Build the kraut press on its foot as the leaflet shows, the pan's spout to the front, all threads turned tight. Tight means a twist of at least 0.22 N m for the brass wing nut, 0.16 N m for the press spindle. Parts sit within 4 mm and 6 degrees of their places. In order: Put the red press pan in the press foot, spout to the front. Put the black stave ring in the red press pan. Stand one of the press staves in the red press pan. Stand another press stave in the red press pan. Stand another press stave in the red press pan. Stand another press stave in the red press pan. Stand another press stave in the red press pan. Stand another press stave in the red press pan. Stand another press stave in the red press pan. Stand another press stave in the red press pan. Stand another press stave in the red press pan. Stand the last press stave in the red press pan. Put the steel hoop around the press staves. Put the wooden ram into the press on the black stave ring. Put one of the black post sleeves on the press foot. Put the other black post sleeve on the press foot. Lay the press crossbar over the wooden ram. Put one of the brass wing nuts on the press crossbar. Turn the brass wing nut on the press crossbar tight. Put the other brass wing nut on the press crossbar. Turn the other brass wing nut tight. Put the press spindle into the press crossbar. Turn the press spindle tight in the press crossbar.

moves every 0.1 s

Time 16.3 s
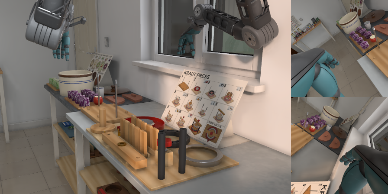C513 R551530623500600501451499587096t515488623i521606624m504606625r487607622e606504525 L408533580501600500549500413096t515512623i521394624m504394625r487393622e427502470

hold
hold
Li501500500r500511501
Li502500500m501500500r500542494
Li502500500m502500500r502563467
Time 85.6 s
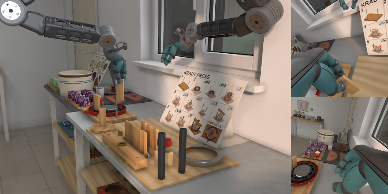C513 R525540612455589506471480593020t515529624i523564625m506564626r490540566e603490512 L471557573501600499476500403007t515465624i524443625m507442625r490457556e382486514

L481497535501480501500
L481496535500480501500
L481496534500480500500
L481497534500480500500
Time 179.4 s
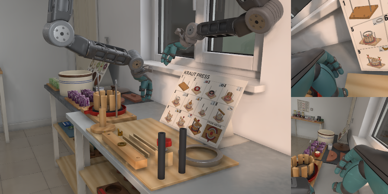C513 R525540612455589506471480593020t515529624i523564625m506564626r490540566e603490512 L502585596499600500460500408034t515478625i523429626m507429626r490460566e418505530

L532523462500508500500
L531523460499508500500
L529522461499507500500
L528521463500507500500
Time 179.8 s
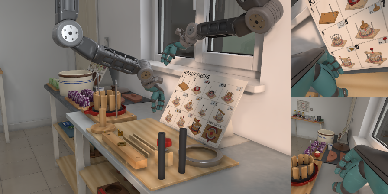C513 R525540612455589506471480593020t515529624i523564625m506564626r490540566e603490512 L515594580499600500450499413034t515478625i523429626m507429626r490460566e428506526

L522519471500506499500
L513517483
L505512493500501500500
L502506498
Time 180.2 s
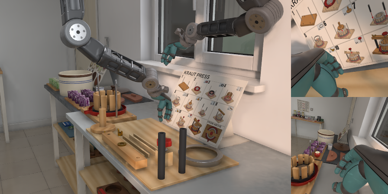C513 R525540612455589506471480593020t515529624i523564625m506564626r490540566e603490512 L521601571499600500445500416034t515478625i523429626m507429626r490460566e435506525

hold
hold
hold
B495496497
B487489492
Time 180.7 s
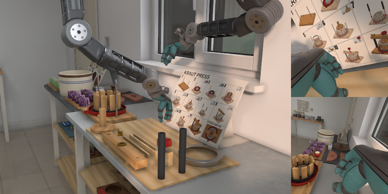C513 R525540612455589506471479594020t515529624i523564625m506564626r490540566e603490511 L522602571499600500445500416034t515478625i523429626m507429626r490460566e436506524

B476481486
B467473480
B460465475
B455460471
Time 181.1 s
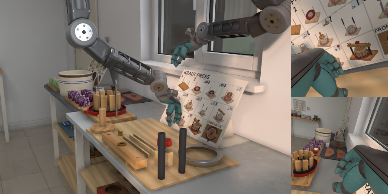C513 R539540595456589508476480595020t515529624i523564625m506564626r490540566e611490491 L533602555499600500441500420034t515478625i523429626m507429626r490460566e444506513

B453457470
B453455469
B456455470
B460458472
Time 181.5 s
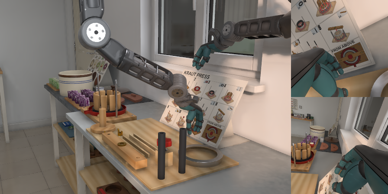C513 R560540567457589512485480597020t515529624i523564625m506564626r490540566e623490457 L551602527499600500434499425034t515478625i523429626m507429626r490460566e459506494

B466463477
B474470481
B483479487
B491490493
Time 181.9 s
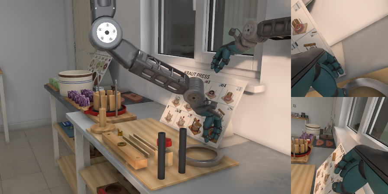C513 R575540549458589515491480597020t515529624i523564625m506564626r490540566e631490436 L563602509499600500429500429034t515478625i523429626m507429626r490460566e469506482

hold
hold
hold
hold
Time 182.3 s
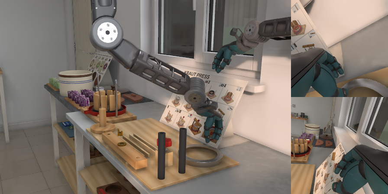C513 R575540549458589515491479597020t515529624i523564625m506564626r490540566e631490435 L563602509499600500429500429034t515478625i523429626m507429626r490460566e469506481

hold
hold
L500505499
L499510498
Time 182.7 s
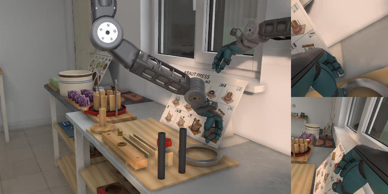C513 R575540548458589515491480597020t515529624i523564625m506564626r490540566e631490435 L563602509499600500429500429034t515478625i523429626m507429626r490460566e470506481

L499517498499500499500
L499521499t500494500i500505500m500505500e512501510
L500519500e512501513
L501513501t500494500i500506500m500506500e509500510
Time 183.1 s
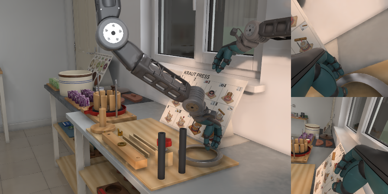C513 R575540548458589515491480597020t515529624i523564625m506564626r490540566e631490434 L563610508500600500429500429026t515474625i523432626m507432626r490460566e474506485

L500507500t500495500i500506500m500506500e505500505
Lt500496500i500506500m500506500
Lt500496500i500506500m500506500
Lt500495500i500506500m500500499
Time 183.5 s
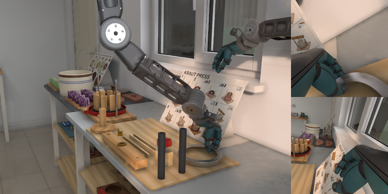C513 R575540548458589515491480597020t515529624i523564625m506564626r490540566e631490434 L563612508500600499429500429015t515469625i524439626m507438626r490460566e475506486

Lt500497499i500502499m500502499
Lt501490497i499504498m499505498r500499498
Lt502485495i499507497m499509497r500500497
Lt502483494i499509497m499509496r500500497
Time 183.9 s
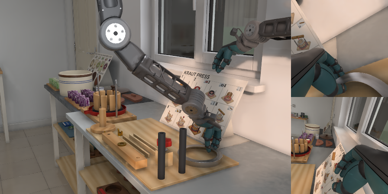C513 R575540548458589515491480597020t515529624i523564625m506564626r490540566e631490434 L563612508500600499429500429012t515467624i524440625m506440625r490459564e475506486

L500500500r500500497
Lt501483494i498509497r500500497
Lm500508497r500500497
Lr500499497
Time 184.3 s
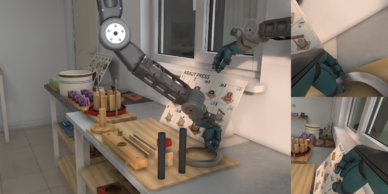C513 R575540548458589515491480597020t515529624i523564625m506564626r490540566e631490434 L563612508500600500429500429011t515467624i524441625m506440625r490460560e475506486

hold
L501500501r500499497
hold
hold
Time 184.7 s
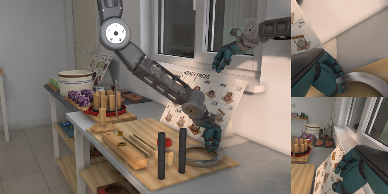C513 R575540548458589515491480597020t515529624i523564625m506564626r490540566e631490434 L563612508500600500429500429011t515467624i524441625m506440625r490458557e476506486

Lr500499499
hold
L500496501
L500490501e490501506
L500486500e486502508
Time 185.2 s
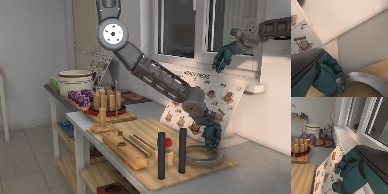C513 R575540548458589515491480597020t515529624i523564625m506564626r490540566e631490434 L563609509500600500429500429012t515467624i524441625m506440625r490457556e474506487

L500484500e487501504
L500487498e491500500
L500493499
hold
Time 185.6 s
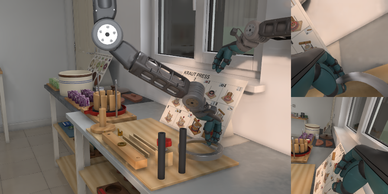C513 R575540548458589515491480597020t515529624i523564625m506564626r490540566e631490434 L563605508500600500429500430012t515467624i524441625m506440625r490457556e470506488

hold
hold
L500494500
L500488500
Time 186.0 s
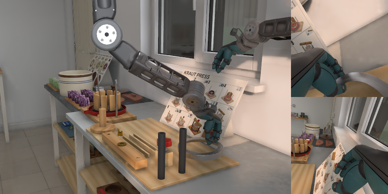C513 R575540548458589515491480597020t515529624i523564625m506564626r490540566e631490434 L563604508500600500429500429012t515467624i524441625m506440625r490457556e469506488

L500479500499500501500
L500473500
L500475500499500501500
L500483499
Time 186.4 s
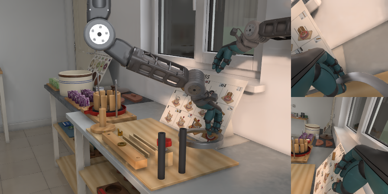C513 R575540548457589515491480597020t515529624i523564625m506564626r490540566e631490434 L563594508499600499429499430012t515467624i524441625m506440625r490457556e464506487

L501491500
hold
hold
Lm500507498r500499500
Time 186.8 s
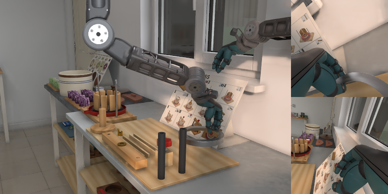C513 R575540548458589515491480597020t515529624i523564625m506564626r490540566e631490434 L563593508499600499429499430012t515467624i524441625m506440625r490457556e463506486

B501501500
B505505503
B512514509
B520525515
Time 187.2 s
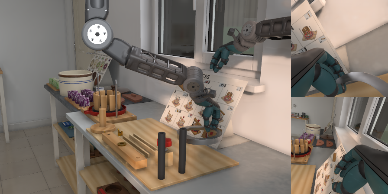C513 R572540553457589514489480597020t515529624i523564625m506564626r490540566e630490438 L560593513499600499430499428012t515467624i524441625m507440626r490457556e462506489

B528535520
B534541525
B539545528
B543547530
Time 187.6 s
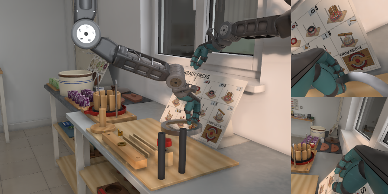C513 R553540577456589511482480596020t515529624i523564625m506564626r490540566e621490464 L545593536499600499436499423012t515467624i524441625m507440626r490457556e449506503

B545548530
B544545529
B541540527
B536533523
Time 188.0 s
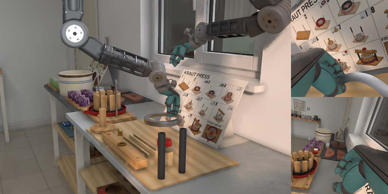C513 R532540603456589507474479594020t515529624i523564625m506564626r490540566e609490497 L528593562500600499442499418012t515467624i524441625m507440626r490456556e435506521

B529525518
B519517512
B509509506
hold
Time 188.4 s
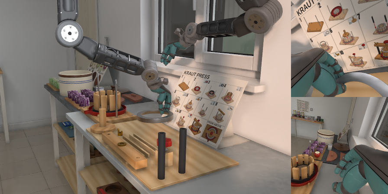C513 R524540612455589506471480594020t515529624i523564625m506564626r490540566e603490512 L521593571500600499445499417012t515467624i524441625m507440626r490456556e428506529

hold
hold
hold
hold
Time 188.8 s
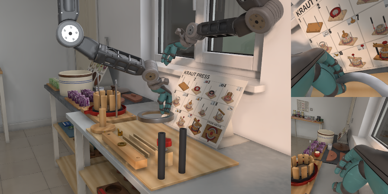C513 R525540612455589506471480594020t515529624i523564625m506564626r490540566e603490512 L522593570500600499445499417012t515467624i524441625m507440626r490456556e428506529

hold
L498498508
L496495518
L493491535500499501500
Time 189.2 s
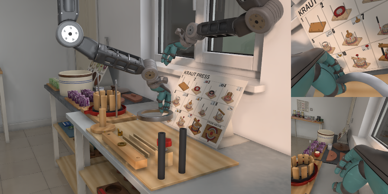C513 R525540612455589506471480594020t515529624i523564625m506564626r490540566e603490512 L520592575500600499445499417012t515467624i524441625m507440626r490456556e427506530

L490489546500498501500
L489487553500497500500
L487487555500497500500e494499530
L486487555500498501500e494498533
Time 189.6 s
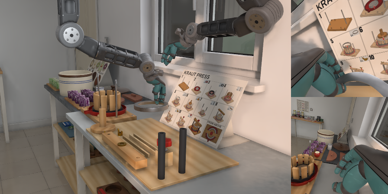C513 R525540612455589506471480594020t515529624i523564625m506564626r490540566e603490512 L515587598499600499448499414012t515467624i524441625m507440626r490456556e425506541

L485487555500498501500e494496532
L484486553500498501500e494495530
L482486553500497501500e494494529
L480486552e493493528
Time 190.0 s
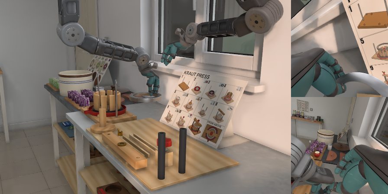C513 R525540612455589506471479594020t515529624i523564625m506564626r490540566e603490512 L508581620498600500451499413012t515467624i524441625m507440626r490456556e423504553

L477486551500498500500e492492527
L475486550500497500500e491491527
L472487549500497501500e490490526
L468488546500498501500e487489523
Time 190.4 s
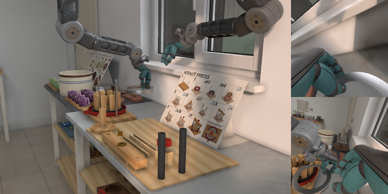C513 R525540612455589506471479594020t515529624i523564625m506564626r490540566e603490512 L496576641498600500454499411012t515467624i524441625m507440626r490456556e419501565

L463490541501498501500e483488519
L456493532501497500500e476489513
L449496523
L444499512500498501500
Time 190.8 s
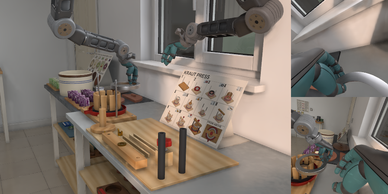C513 R525540612455589506471480594020t515529624i523564625m506564626r490540566e603490512 L477574653497600501457500410012t515467624i524441625m507440626r490456556e409496570

L444499505500498501500
L448500499
L453500499499499500500
L469505499
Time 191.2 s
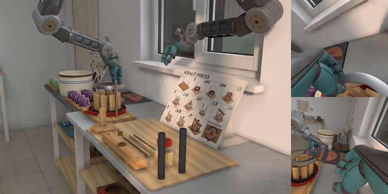C513 R525540612455589506471480594020t515529624i523564625m506564626r490540566e603490512 L456574653497600501459500409012t515467624i524441625m507440626r490456556e395492567

L486509499
L496508499
L499503500500499501500
hold
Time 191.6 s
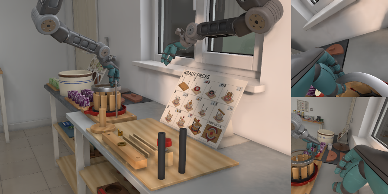C513 R525540612455589506471480594020t515529624i523564625m506564626r490540566e603490512 L454577653497600501459500409012t515467624i524441625m507440626r490456556e394491566

hold
L500499500
hold
L500499499t503483494m499508496
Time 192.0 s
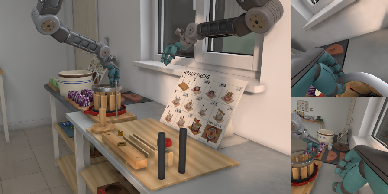C513 R525540612455589506471480594020t515529624i523564625m506564626r490540566e603490512 L454577653497600501459500409012t515467624i524441625m507440626r490456556e394491566

hold
hold
L500500500
Lt500482494m500506498
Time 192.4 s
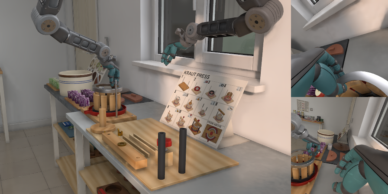C513 R525540612455589506471480594020t515529624i523564625m506564626r490540566e603490512 L454577652496600501459500409012t516468624i523441625m506441625r490456556e394491566

hold
L500499501
L498500502498500499500
L497501503498500498500
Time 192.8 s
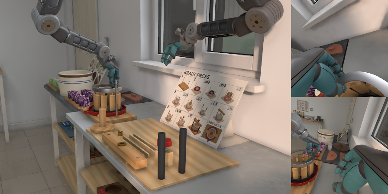C513 R525540612455589506471480594020t515529624i523564625m506564626r490540566e603490512 L454577653498600500459499409012t515467624i523441625m506441625r490456556e394491566

L496501504498500498500
L497503502
L498504501499500499500
L500505500
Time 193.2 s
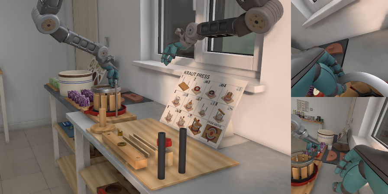C513 R525540612455589506471480594020t515529624i523564625m506564626r490540566e603490512 L453579654500600499459499409012t515467624i524441625m506440625r490456556e393491567

L500505500499500500500
L501505500
L501504500
L500505501
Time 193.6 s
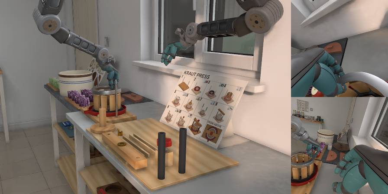C513 R525540612455589506471480594020t515529624i523564625m506564626r490540566e603490512 L453581653500600498459498409012t515467624i524441625m506440625r490456556e395491568

L500505501
L500505500
L500505500
L499505500
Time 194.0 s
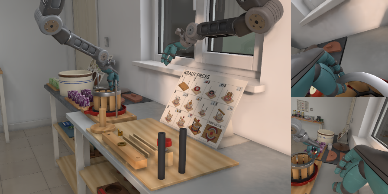C513 R525540612455589506471480594020t515529624i523564625m506564626r490540566e603490512 L453583654500600498459498409012t515467624i524441625m506440625r490456556e396492568

L500504500
L500504500
L500505500
L500505500
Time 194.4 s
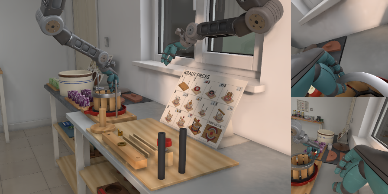C513 R525540612455589506471480594020t515529624i523564625m506564626r490540566e603490512 L453586654500600498459498409012t515467624i524441625m506440625r490456556e397492568

L501504500
L500502500
hold
hold
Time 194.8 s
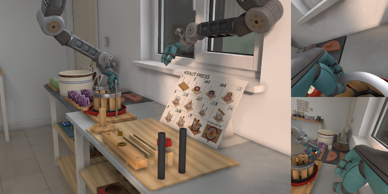C513 R525540612455589506471480594020t515529624i523564625m506564626r490540566e603490512 L453586654500600499459499409011t515467624i523441625m506441625r490456556e398492569

L500500499
L501499499
L502498498
hold
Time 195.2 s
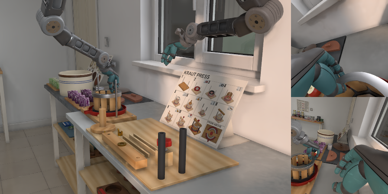C513 R525540612455589506471480594020t515529624i523564625m506564626r490540566e603490512 L453586653500600498459498409011t515467624i523441625m506441625r490456556e398493568

L501500500
L500501501
hold
hold
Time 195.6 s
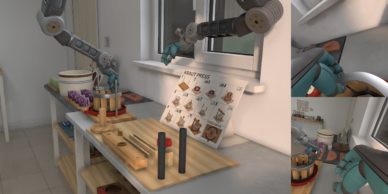C513 R525540612455589506471480594020t515529624i523564625m506564626r490540566e603490512 L453586653500600499459499409011t515467624i523441625m506441625r490456556e398493568

L500501499t500487496i499506498m500505498
Lt500495499i500502500m500502500
Lt500501500i500499500m500499500
Lt500503500i500497500m500497500
